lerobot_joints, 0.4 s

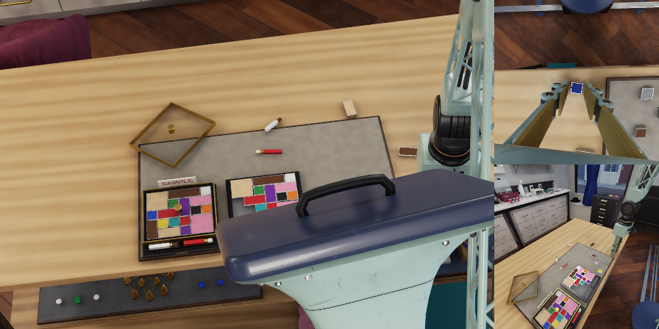R joints 9 43 130 1 7 -1, 602 -88 830, 0 0 -100, 16 99 0, 36. Torso joints 155. Base. Camera -291 300 2301, 60 1 -80, -9 -99 -8
{"j1.pos": 8.8, "j2.pos": 42.8, "j3.pos": 129.9, "j4.pos": 1.5, "j5.pos": 7.2, "j6.pos": -0.9, "grip.pos": 20, "t1.pos": 155.0, "forward.pos": 0.0, "left.pos": 0.0, "turn_left.pos": 0.0}

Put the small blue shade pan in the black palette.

{"j1.pos": 8.8, "j2.pos": 42.8, "j3.pos": 130.0, "j4.pos": 1.5, "j5.pos": 7.2, "j6.pos": -0.8, "grip.pos": 12, "t1.pos": 155.0, "forward.pos": 0.0, "left.pos": -0.1, "turn_left.pos": 0.0}
